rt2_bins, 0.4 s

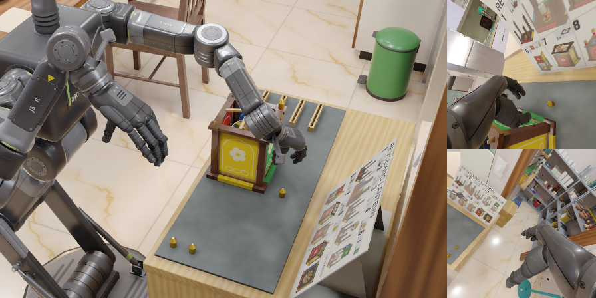R 416 -362 1365, 0 0 -100, 100 0 0, 96, tips 15 -12 123, 21 106 124, 4 106 125, -13 107 122, -28 104 102. L 607 138 991, -20 24 -95, -77 -64 1, 39, tips 15 -20 125, 24 -74 125, 6 -74 126, -10 -40 66, -21 -39 59. Base. Camera 867 -1164 2119, -25 73 -64, 94 35 3

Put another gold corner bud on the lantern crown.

0 128 129 128 128 128 128 0 128 128 128 128 128 128 128 128 128 128 128 128 128 128 128 128 128 74 128 128 128 150 128 128 128 128 128 128 128 128 128 128 128 128 128 128 128 128 128 128
